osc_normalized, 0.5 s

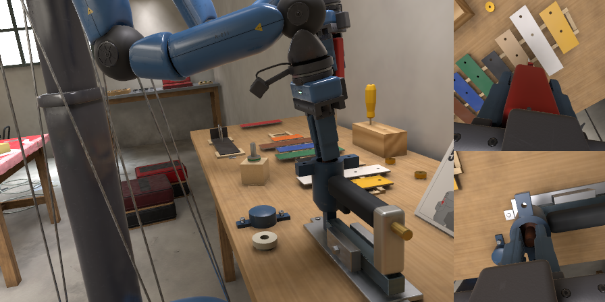R 505 -235 157, 14 5 -99, 37 -93 0, 17. L 543 83 278, 11 -5 -99, -41 -91 0, 46. Base. Camera 483 -848 328, -23 94 -25, 97 21 -11

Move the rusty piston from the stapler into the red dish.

[0.002, 0.000, 0.119, 0.000, 0.000, 0.000, 0.99, 0.000, 0.000, 0.000, 0.000, 0.000, 0.000, 0.23, 0.000, 0.000, 0.000]
